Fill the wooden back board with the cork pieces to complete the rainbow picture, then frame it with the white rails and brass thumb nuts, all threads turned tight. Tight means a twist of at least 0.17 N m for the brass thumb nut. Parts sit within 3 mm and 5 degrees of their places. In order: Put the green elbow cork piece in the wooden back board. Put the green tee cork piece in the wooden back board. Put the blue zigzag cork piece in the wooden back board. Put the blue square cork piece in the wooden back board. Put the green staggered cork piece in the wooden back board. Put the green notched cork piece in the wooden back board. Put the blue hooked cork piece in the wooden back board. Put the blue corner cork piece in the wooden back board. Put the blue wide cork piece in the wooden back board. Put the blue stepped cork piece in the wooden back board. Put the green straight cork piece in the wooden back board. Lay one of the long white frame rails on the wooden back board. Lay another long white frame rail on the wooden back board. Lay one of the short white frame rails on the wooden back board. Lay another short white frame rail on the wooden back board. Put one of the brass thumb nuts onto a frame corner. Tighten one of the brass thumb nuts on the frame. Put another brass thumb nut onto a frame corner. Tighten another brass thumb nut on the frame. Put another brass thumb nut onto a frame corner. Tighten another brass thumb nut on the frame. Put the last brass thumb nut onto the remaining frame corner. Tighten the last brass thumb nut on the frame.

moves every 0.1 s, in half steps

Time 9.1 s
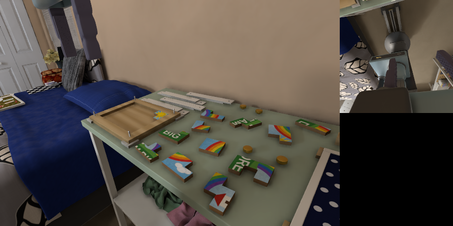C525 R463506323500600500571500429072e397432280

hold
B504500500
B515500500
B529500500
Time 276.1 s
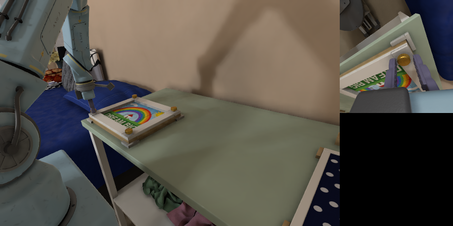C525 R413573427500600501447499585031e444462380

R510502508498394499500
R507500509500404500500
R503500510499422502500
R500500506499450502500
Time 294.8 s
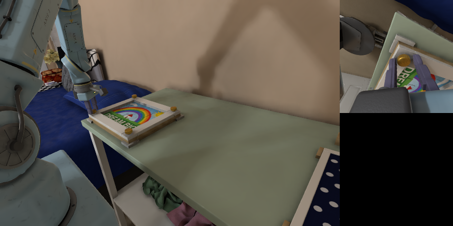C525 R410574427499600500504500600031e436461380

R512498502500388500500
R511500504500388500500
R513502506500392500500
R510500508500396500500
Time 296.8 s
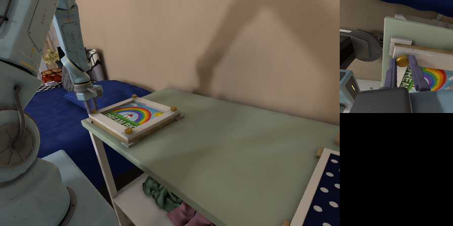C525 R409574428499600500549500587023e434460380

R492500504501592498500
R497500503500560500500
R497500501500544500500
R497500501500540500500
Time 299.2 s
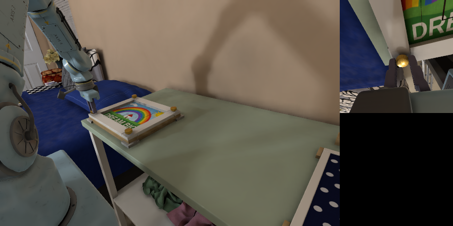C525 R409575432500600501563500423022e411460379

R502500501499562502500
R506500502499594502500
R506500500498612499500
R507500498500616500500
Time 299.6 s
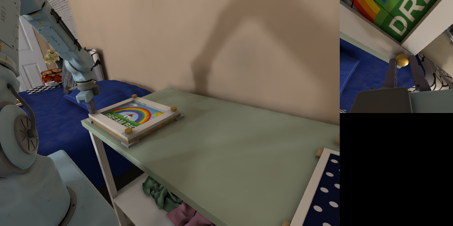C525 R410575433500600500508500400023e405462379

R498500499502454501500
R496500499500404500500
hold
hold
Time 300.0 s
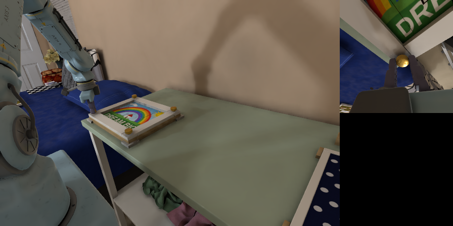C525 R410575433500600501527501404023e407461379

hold
R498500499500514500500
R500498500499530502500
R500498500499538502500
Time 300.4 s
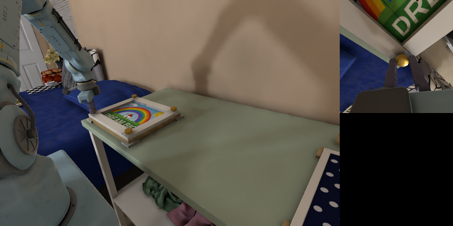C525 R410575433500600500514500401023e406461379

R502498501500538500500
R502498501500528500500
R503500499500518500500
R503500499500514500500
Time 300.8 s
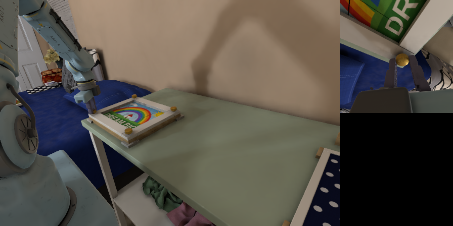C525 R410575433500600500496500400023e404462379

R503500499500512500500
R503500499500512500500
R503500499498514499500
R503500499498524499500
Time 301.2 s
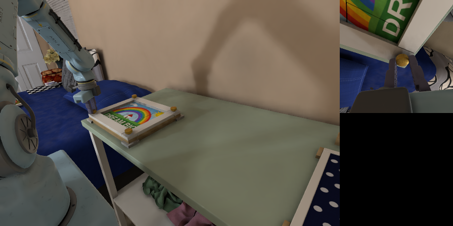C525 R411575433500600500484500401023e403462379

R503500499500534500500
R503500499500536500500
R503498499500538500500
R503498497500538500500
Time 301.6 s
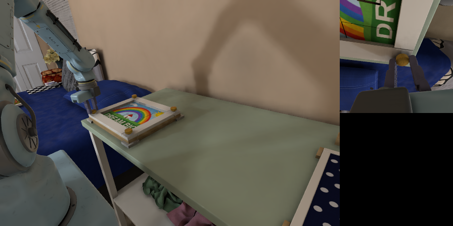C525 R411575433500600500461500408023e400463379

R503500497500536500500
R503500497500528500500
R501500498500518500500
R501500498500514500500
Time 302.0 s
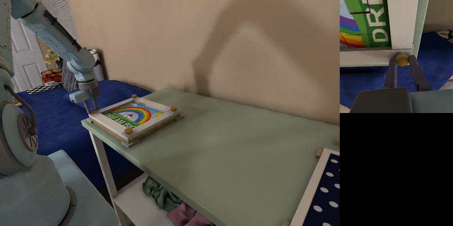C525 R412575433500600500443500418023e397464378

R501500498500514500500
R501500498500512500500
R501500498500510500500
R501500498500508500500
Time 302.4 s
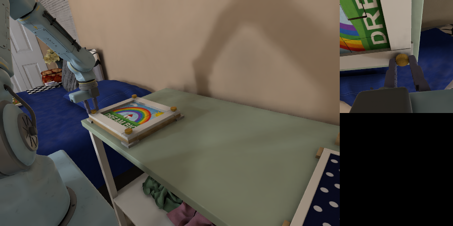C525 R412575432500600500435500424023e396464378

hold
hold
R500500500500514500500
R501500498499530502500
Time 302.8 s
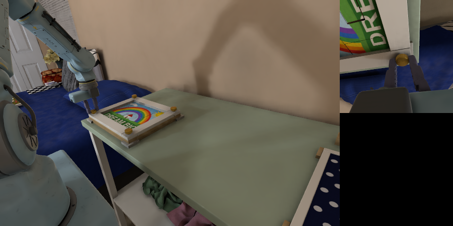C525 R412575432500600500429500430023e396464378

R501500496500538500500
R501500496500538500500
R500500500500494500500
hold
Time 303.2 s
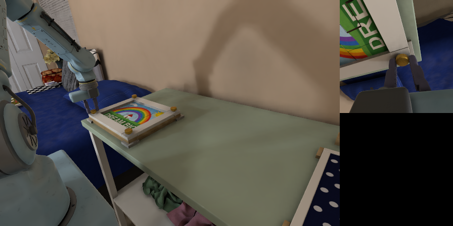C525 R413575432500600500423500436023e394465378

hold
R499500502500500500500
hold
R499500502500500500510
R499498502500500500508
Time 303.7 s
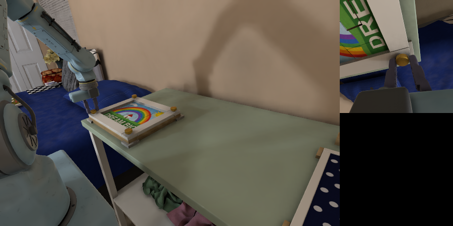C525 R413575432500600500423500436024e394464378

R501496503
R502482501
R502464501500500500540
R500442500503500503540
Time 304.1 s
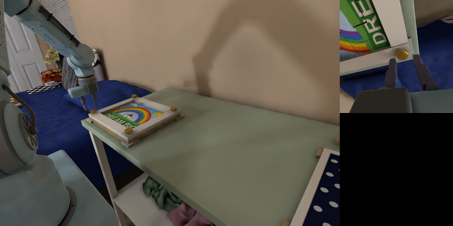C525 R413569432500600500423500436033e395462376

R502424501505502504540
R506404500508500507534
R509392503511500510500
R522390503515500512500
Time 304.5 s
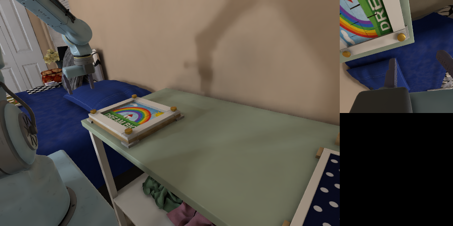C525 R414550433495600506423500436072e400451365

R532392507515500512500
R544402507514500513500
R559414508516500514500
R573438509517500512500
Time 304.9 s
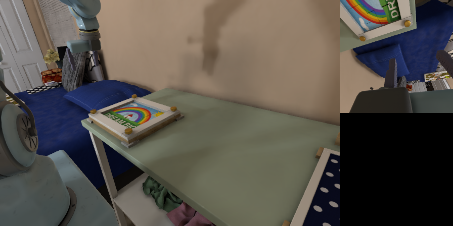C525 R424528434485597518423500436072e412443354

R585460511515500512500
R597480513513500511500
R604492511513500511500
R596498510511500510500
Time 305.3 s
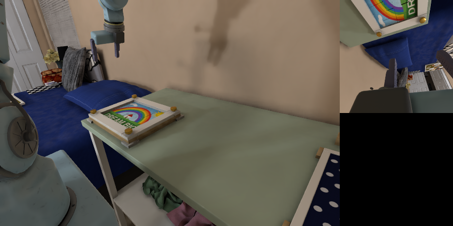C525 R447522437475592529423500436072e423442355

R584500508510500508500
R566500506507500505500
R551500505
R530500504502500501500
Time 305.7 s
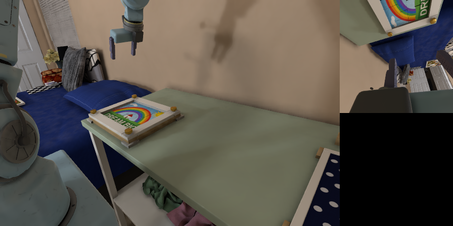C525 R461522438472590533423500436072e431444359

hold
hold
hold
hold
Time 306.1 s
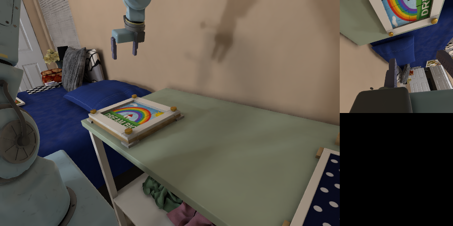C525 R461522438472590533423500436072e432445360

hold
hold
hold
hold
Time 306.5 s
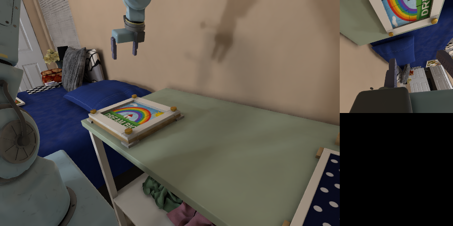C525 R461522438472590533423500436072e432445360

hold
hold
hold
hold
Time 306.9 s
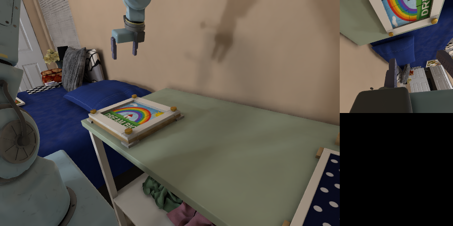C525 R461522438472590533423500436072e432445359

done
